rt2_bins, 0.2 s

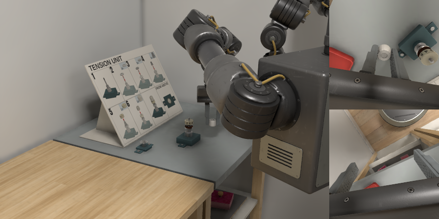R 306 -125 190, -10 -10 -99, -10 99 -9, 110. L 542 -79 73, 0 0 -100, 62 78 0, 25. Camera -559 951 637, 76 -57 -33, -60 -80 1

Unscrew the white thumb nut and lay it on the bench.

0 128 128 128 128 128 128 0 125 122 102 127 127 99 254
